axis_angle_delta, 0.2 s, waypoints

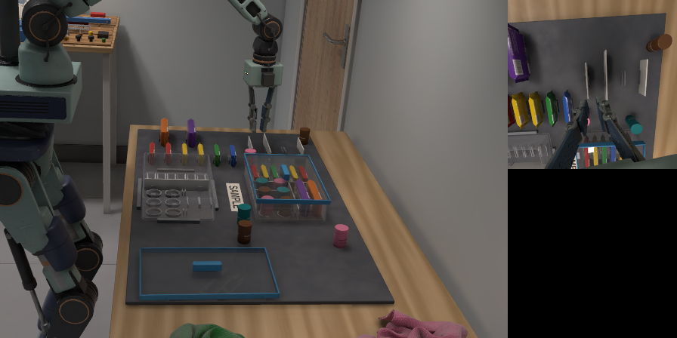R 593 112 112, 0 0 -100, 98 21 0, 18. Base. Camera 298 -1783 822, 14 90 -41, 99 -12 8

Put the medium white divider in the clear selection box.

position: 2.5 2.7 -0.9; rotation: 0.01 -0.06 -1.00 8.4
base: 0.0 0.0 0.0
